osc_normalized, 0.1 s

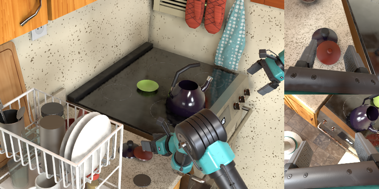R 518 -273 322, 50 41 -76, 84 -43 32, 94. L 714 73 68, 89 13 -43, 12 -99 -7, 61. Camera -159 981 1092, 61 -58 -54, -66 -75 6

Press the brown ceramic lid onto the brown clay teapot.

[0.000, 0.000, 0.000, 0.000, 0.000, 0.000, -1.00, 0.034, 0.006, -0.065, 0.000, 0.000, 0.000, 0.24]
